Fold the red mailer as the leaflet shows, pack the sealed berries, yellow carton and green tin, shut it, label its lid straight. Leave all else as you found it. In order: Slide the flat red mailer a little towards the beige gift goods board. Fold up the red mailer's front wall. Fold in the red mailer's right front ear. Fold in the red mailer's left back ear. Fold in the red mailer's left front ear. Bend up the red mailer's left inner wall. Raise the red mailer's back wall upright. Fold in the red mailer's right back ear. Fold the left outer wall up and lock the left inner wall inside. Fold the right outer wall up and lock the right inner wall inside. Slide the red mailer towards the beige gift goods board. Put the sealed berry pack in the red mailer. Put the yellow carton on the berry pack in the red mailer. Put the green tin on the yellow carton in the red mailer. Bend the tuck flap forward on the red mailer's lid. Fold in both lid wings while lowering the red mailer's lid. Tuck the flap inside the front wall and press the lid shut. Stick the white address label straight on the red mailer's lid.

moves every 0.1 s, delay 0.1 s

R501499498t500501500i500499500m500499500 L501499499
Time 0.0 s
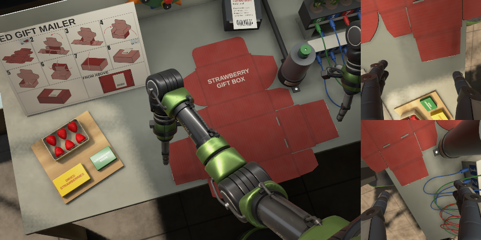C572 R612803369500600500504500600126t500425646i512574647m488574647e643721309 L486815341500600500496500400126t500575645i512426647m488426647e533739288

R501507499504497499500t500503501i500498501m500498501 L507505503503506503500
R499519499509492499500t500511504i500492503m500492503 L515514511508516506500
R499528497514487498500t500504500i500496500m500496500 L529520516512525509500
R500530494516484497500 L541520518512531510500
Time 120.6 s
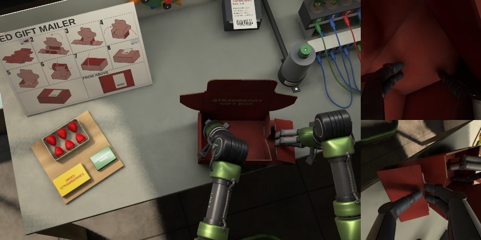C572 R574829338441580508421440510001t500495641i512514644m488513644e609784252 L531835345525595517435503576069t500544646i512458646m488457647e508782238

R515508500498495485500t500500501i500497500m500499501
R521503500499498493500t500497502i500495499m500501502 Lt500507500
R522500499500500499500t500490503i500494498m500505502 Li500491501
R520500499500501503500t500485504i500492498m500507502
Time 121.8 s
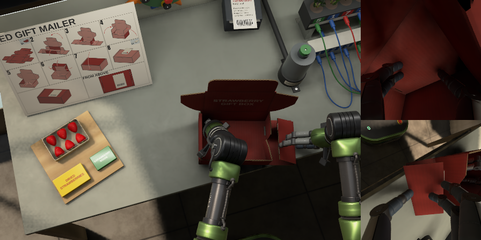C572 R584832337441581505420441507042t500476646i512549649m488523646e610784251 L531835345526595518435504576071t500544646i512455647m488457647e508782238

Ri500448485 Lt500508500
Rt500504499i500491498m500498499 Lt500499500i500499500m500502500
Rt500509497i500496498m500494498 Lt500492499i500505500m500506499
R504502499t500515495i500491499m500489497 Lt500487499i500510500m500510499
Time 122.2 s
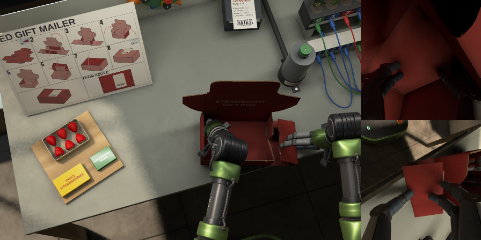C572 R585833337441581506419441507041t500478645i512550648m488522646e610785250 L531835345526595518435504576072t500543645i512451647m488458647e508782239

R500496499500500500500t500520491i500480499m500484495 Lt500489499m500507499
R497492499t500486503i500483501m500511502 Lt500493500i500510500m500501500
R497491499t500480505i500470498 Lt500496500i500509500m500497500
Rt500477505m500519503 Lt500499501i500508500m500495501
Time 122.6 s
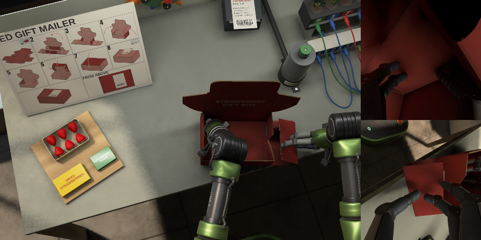C572 R585831337441581505419441507030t500485643i512547648m488517645e610785250 L531835345526595518435504576066t500540644i512451646m488465646e508782239

R501498499500501499500i500472496 Lt500500501i500507501
R503502499500502499500t500494500i500473495m500505500 Lt500501501i500506501m500496501
R505505498i500472494 Li500505501m500497500
R506509499i500470493 Lt500501501
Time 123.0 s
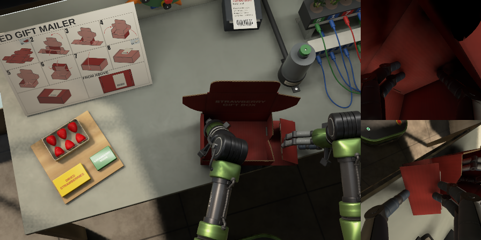C572 R585830337442581506420441508051t500468645i512542648m488531646e610785250 L532835345526595518435504576068t500541645i512452646m488460647e508782239

R508513499i500468492
R506514499t500502500i500492498m500499500 Lt500502501m500499500
R502512499t500510498i500489499m500492499 Li500504500
R498508499t500516496i500481498m500487497
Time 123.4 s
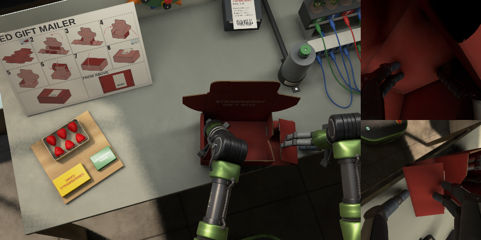C572 R586833337441581507420441509052t500472644i512552647m488529646e610785249 L532835345527595518435504576069t500541645i512452646m488458647e508782239

R493505499t500521493i500471497m500482495
R493503499t500518494i500470497m500485496
Rt500517494i500469497 Lm500499500
R494499500500500501500m500497499
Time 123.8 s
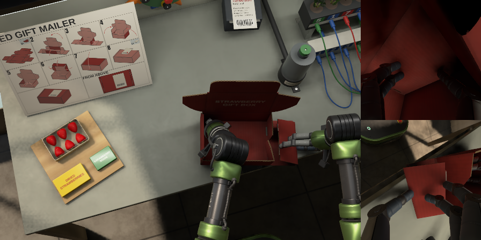C572 R585834337442582507419442509038t500477643i512552647m488513642e610785249 L532835345526595518435503576070t500542645i512453646m488458647e508782238

R494492500500500503500
R494486500501500506500
R494482499502500509500
R494481499504499513500
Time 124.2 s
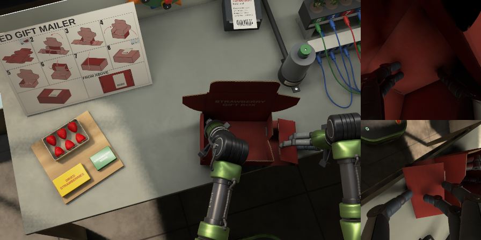C572 R584831337441580507420440509038t500475644i512550647m488511641e610785249 L532835345526595518435503576070t500543645i512453646m488458647e508782238

R495482498506497515500 Li500502501
R496485499507497514500
R496490499
R496495500503499506500
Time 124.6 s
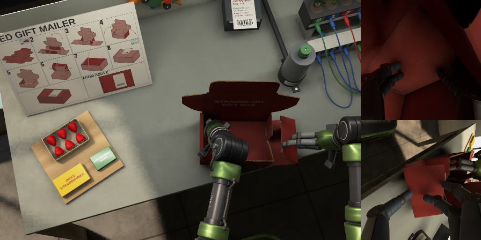C572 R584825336430571510429430504038t500475644i512550647m488511641e610785247 L531835345526595518435503576071t500543645i512453646m488458647e508782238

hold
R497500500501499502500
hold
hold
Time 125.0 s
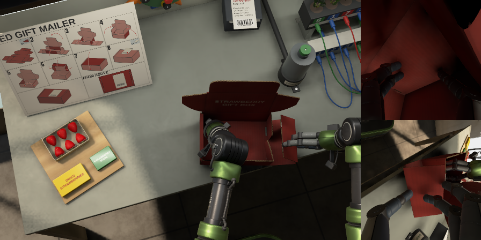C572 R584824336428569510431428502038t500475644i512550647m488511641e610785246 L531835345526595518435503576071t500543645i512453646m488458647e508782238

hold
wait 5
R497499500501500508500
R498497500501500515500
R499497500501500521500
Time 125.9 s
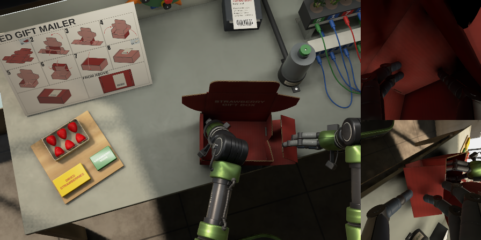C572 R584824336427568510432427502038t500475644i512550647m488511641e610785246 L531835345526595518435503576071t500543645i512453646m488458647e508782238

R499498500501500523500
R499500500501500525500
R500501500501500526500
R501502500501500526500
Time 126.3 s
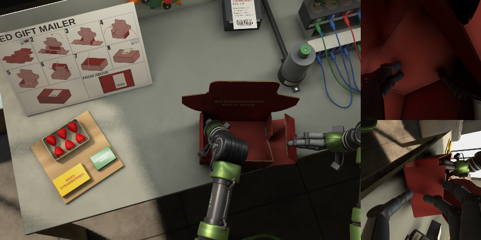C572 R585823336414550511450413502038t500476643i512551647m488511641e610785245 L531835345526595517435503576071t500544645i512454646m488458647e508782238

R502503500501500526500
R501503500501500524500
R500503500501500520500
R498503500501501515500
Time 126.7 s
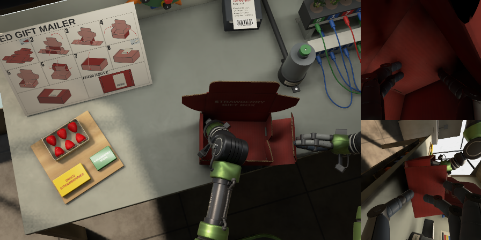C572 R586823336404525511475403501037t500478642i512553647m488511641e611785248 L531835345526595517435503576071t500543645i512454646m488458647e508782238

R497504500501501510500
hold
R496502500500500503500
hold
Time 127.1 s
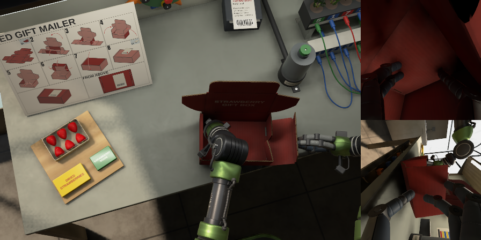C572 R587824336401512512488401501036t500480642i512555647m488511641e611785250 L531835345526595517435503576071t500544645i512454646m488458647e508782238

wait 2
R495500500
R495499500t500513496i500468497m500501501
R494498500t500511496i500469497m500502501
R495497500t500510497i500472498m500503501
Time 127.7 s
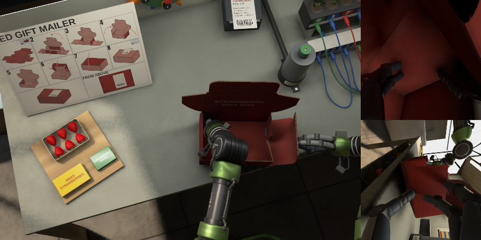C572 R587824336401512511488401501036t500480642i512555647m488511642e611785250 L531835345526595517435503576071t500544645i512454646m488458647e508782238

R495496500t500505499m500507502
R495495500t500493502i500477499m500516503
R495495500t500485503i500481500m500520504
R495496500t500483503m500518503
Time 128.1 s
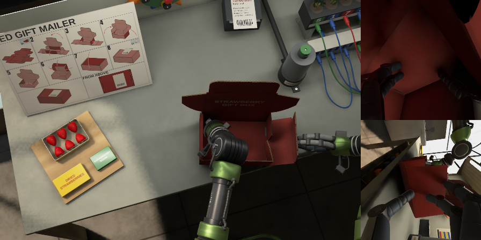C572 R586823336401512511488401501041t500478642i512553647m488519644e611785250 L531835345526595517435503576071t500544645i512454646m488458647e508782238

R495497500t500482503m500513501
R494497500t500482503i500487499m500508500
R493497500t500480502i500492499m500507500
R492497500t500483501i500495499m500504500
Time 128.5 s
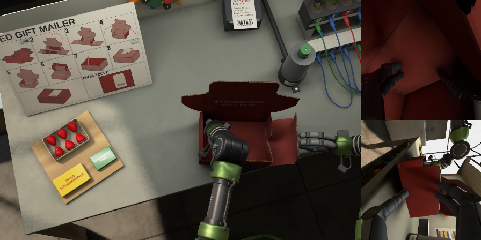C572 R587821336401512512488401501057t500464644i512540647m488537646e611785249 L531835345525595517435503576072t500545645i512455646m488458647e508782238

R492497500t500483500i500504500m500505500 Lt500497501i500501501
R492497500t500487500i500507500 Lt500495500i500502501m500502500
Rt500493500i500507500 Lt500493500i500503501m500503500
Rt500499500i500505500
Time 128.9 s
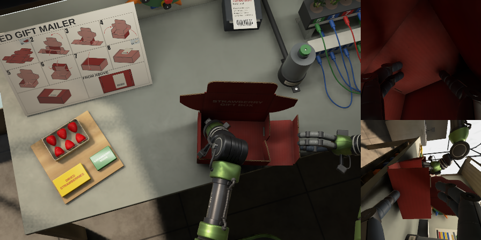C572 R586820336401513511487401501080t500444645i512540646m488543646e611785249 L531835345526595517435503576071t500545645i512456646m488458647e508782239

Rt500503501 Lt500497501i500501501m500501500
Rt500506501 Lt500500501i500499501m500499500
Rt500508501
Rt500508501 Lt500501501i500498501
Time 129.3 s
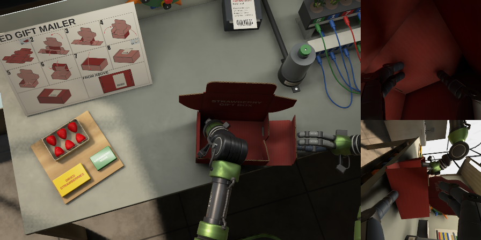C572 R586820336401512511488401501080t500447645i512543646m488543646e611785249 L531835345526595517435504576065t500541645i512458646m488460647e508782239

Rt500507500 Lm500499500
Rt500506500 Lt500501501m500499500
Rt500505500
Rt500504500 Lt500502501m500499500
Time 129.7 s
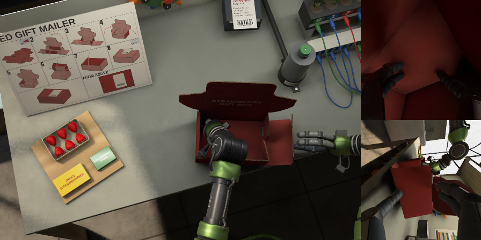C572 R585820336401512511488401501073t500454646i512543646m488543646e611785249 L531835345526595517435504576066t500541645i512458646m488459647e508782239

hold
R500500501i500499500m500499500
R505504499500501498500t500505500i500496500m500496500 Lm500499500
R510508498500502496500t500506500i500495500m500495500 Li500497501
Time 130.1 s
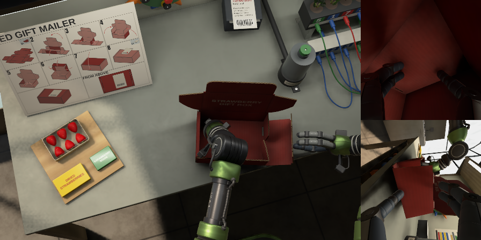C572 R585820336401511511489401501070t500456646i512543646m488543646e611785249 L531835345526595517435504576066t500542645i512458646m488458647e508782239

R511510497500502493500t500506499i500495500m500495500
R509511498500502492500t500507499i500494500m500494500
R505510499500501490500t500507499i500493500m500493500
R503510500500501490500t500502500i500497500m500497500
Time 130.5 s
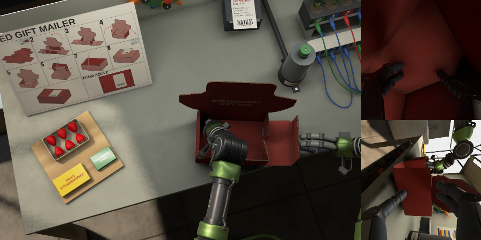C572 R588822335402517513483401501058t500463645i512538646m488538646e610785248 L531835345526595517435504576067t500541645i512458646m488458647e508782239

R501509500500500489500t500504500i500497500m500497500
R501509500500500489500t500504500i500496500m500497500
R500508500499500489500t500505500m500496500
R499508500499500489500t500504500i500495500m500496500
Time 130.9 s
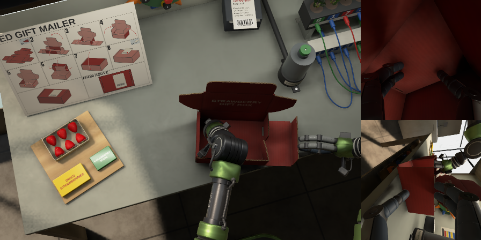C572 R589826335405528514472404501048t500469645i512534646m488533647e610785246 L531835345526595517435504576067t500541645i512458646m488458647e508782239

R492508500499500491500t500504499i500494499m500496499
R484509501500500493500t500504499m500496499
R476508501t500504499i500490498m500496499
R473506501500500499500t500504500i500487499
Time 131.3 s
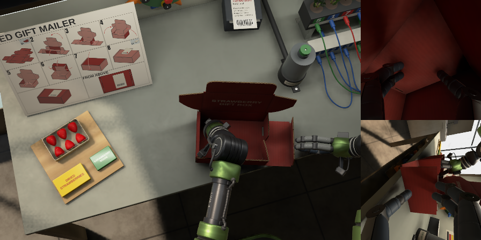C572 R587828335409539514461408502042t500474644i512539647m488528646e610785245 L531835345526595518435504576067t500542645i512458646m488458647e508782239

R475501501500501502500t500503500m500497500
R477496501501501504500t500493502i500493500m500503501
R480488500502503502500t500490502
R482482500502505499500t500488503m500504501
